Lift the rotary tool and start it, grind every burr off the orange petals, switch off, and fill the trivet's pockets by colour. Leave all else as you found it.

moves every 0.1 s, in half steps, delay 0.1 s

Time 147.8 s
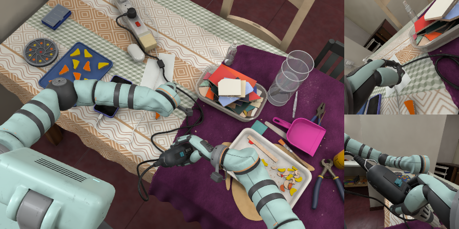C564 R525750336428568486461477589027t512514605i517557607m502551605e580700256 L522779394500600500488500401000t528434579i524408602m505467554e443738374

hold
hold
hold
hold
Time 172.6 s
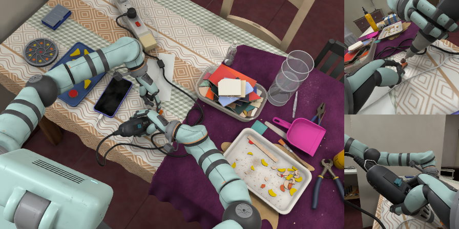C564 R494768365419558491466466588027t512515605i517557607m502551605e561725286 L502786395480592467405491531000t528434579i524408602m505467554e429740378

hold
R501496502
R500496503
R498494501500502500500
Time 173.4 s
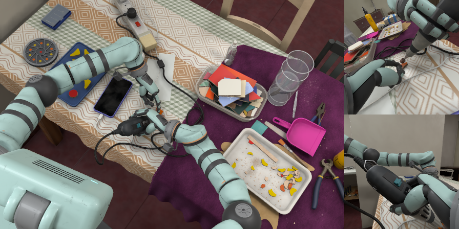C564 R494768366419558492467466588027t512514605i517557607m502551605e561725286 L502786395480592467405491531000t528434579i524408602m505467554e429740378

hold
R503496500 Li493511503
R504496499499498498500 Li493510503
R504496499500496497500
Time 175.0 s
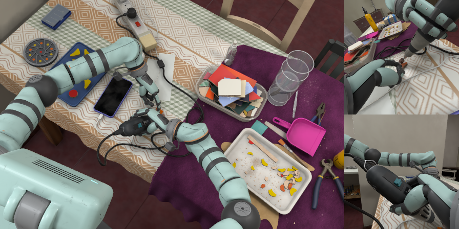C564 R495768366419558490465466587027t512514605i517557607m502551605e560725287 L502786395480592467405491531000t528434579i524407601m505467554e429740378

hold
R503498500500498500500 Li493513504
hold
hold
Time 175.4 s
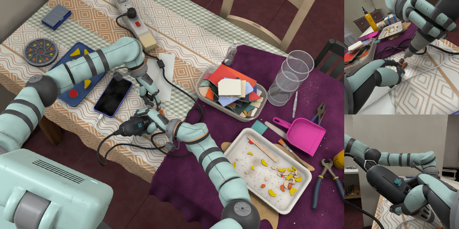C564 R495768366419558489464466587027t512514605i517557607m502551605e560725287 L502786395480592467405490531000t528434579i524408602m505467554e429740378

hold
hold
R501496502
hold
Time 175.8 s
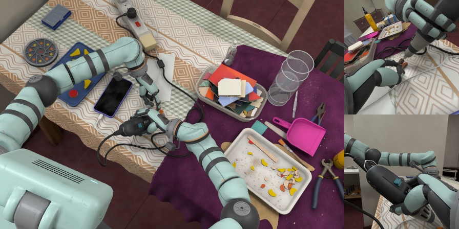C564 R495768366419558489464466587027t512514605i517557607m502551605e560725288 L502786395480592467405491531000t528434579i524408602m505467554e429740378

hold
hold
hold
hold
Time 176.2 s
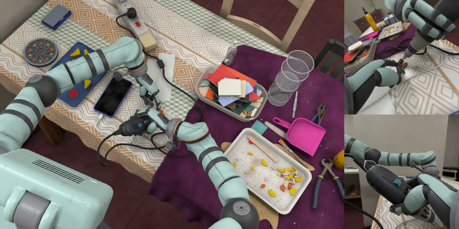C564 R495768366419558489464466587027t512514605i517557607m502551605e560725288 L502786395480592467405491531000t528434579i524408602m505467554e429740378

hold
hold
R503496500
hold
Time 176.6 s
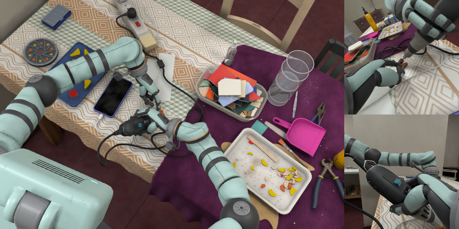C564 R495768366419558489464466587027t512514605i517557607m502551605e560725288 L502786395480592467405491531000t528434579i524408602m505467554e429740378

Li493513503
R500496500
hold
hold
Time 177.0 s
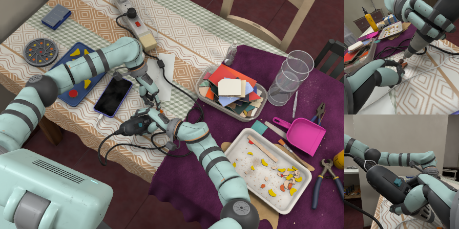C564 R495768366419558489464466587027t512514605i517557607m502551605e560725288 L502786395480592467405491531000t528434579i524408602m505467554e429740378

hold
hold
R503496500
R503496500500498500500
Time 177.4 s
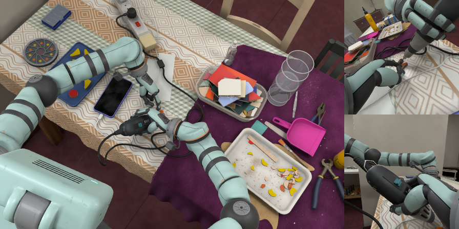C564 R495768366419558489464466587027t512514605i517557607m502551605e560725288 L502786395480592467405491531000t528434579i524408602m505467554e429740378

hold
hold
hold
hold
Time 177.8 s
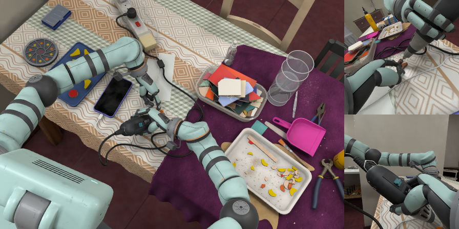C564 R495768366419558489463466587027t512514605i517557607m502551605e559725288 L502786395480592467405491531000t528434579i524408602m505467554e429740378

R501498502
hold
hold
Rt501514499
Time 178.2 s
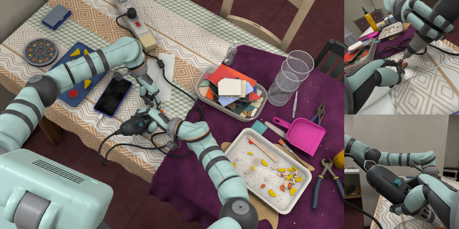C564 R495768367420558489463466587027t512514605i517557607m502551605e559725288 L502786395480592467405491531000t528434579i524408602m505467554e429740378

R502496499500498500500
Rt501515498 Li493512504
hold
hold
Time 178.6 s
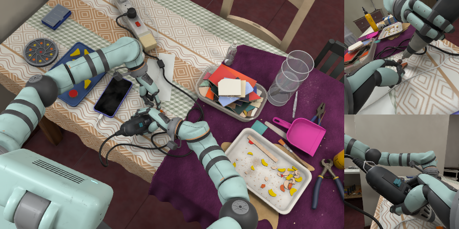C564 R496768366420558488463466586027t511515605i517557607m502551605e559725288 L502786395480592467405491531000t528434579i524408602m505467554e429740378

R501496502 Li493512503
hold
hold
R502496499
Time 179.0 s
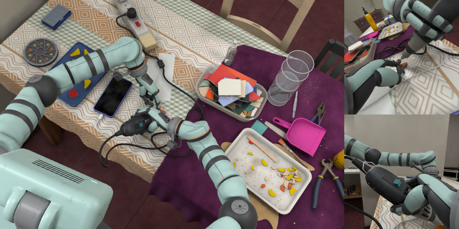C564 R496768367420558488463466586026t510515605i517557607m502551605e559725288 L502786395480592467405491531000t528434579i524408602m505467554e429740378

R502496499499498498500
hold
hold
hold
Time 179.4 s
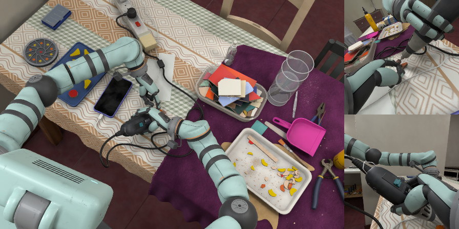C564 R496768367420559487462467586026t510515605i517557607m502551605e559725289 L502786395480592467405491531000t528434579i524408602m505467554e429740378

hold
R503496500
hold
hold
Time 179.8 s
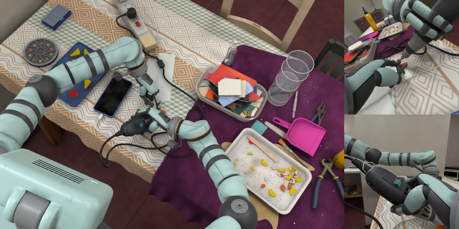C564 R496768367420559487462467586026t510515605i517557607m502551605e559725289 L502786395480592467405491531000t528434579i524408602m505467554e429740378

Li492512502
hold
hold
R501496502500498500500 Li493513503
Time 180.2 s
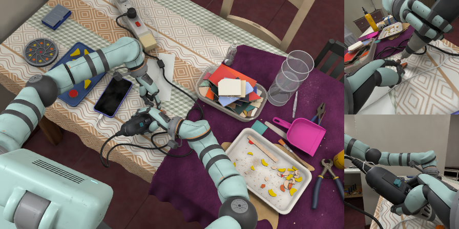C564 R496768367420559487462467586026t510515605i517557607m502551605e559725289 L502786395480592467405491531000t528434579i524408601m505467554e429740378

Li493511503
R500498500500500500500
hold
Li493512504
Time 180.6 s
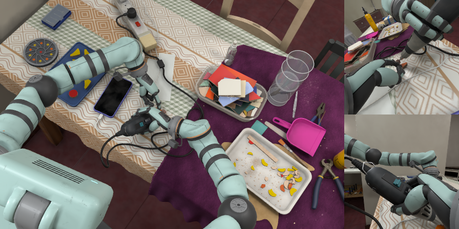C564 R496768367420558486461467586026t510515605i518557607m502551605e558725289 L502786395480592467406491531000t528434579i524408601m505467554e429740378

hold
hold
Li493513504
hold
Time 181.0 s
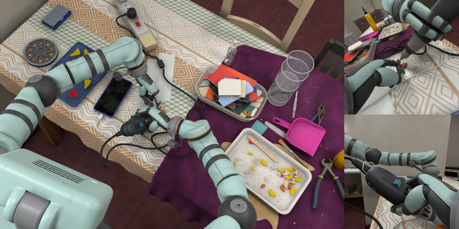C564 R496768367420558487461467586026t510515605i518557607m502551605e558725289 L502786395480592467406491531000t528434579i524407602m505467554e429740378

hold
hold
hold
hold
